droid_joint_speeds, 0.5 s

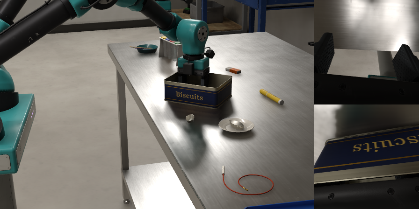R joints -27 63 74 -22 55 -14, 707 68 21, 0 0 -100, 83 -56 1, 68. L joints -1 30 94 -24 59 13, 638 343 172, 0 0 -100, 0 -100 0, 94. Camera 425 -1591 589, 9 93 -35, 99 -10 -2

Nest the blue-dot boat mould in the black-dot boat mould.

[0.00, 0.00, 0.00, 0.02, -0.01, -0.01, 0.42, 0.00, 0.00, 0.00, 0.00, 0.00, 0.00, 0.00]
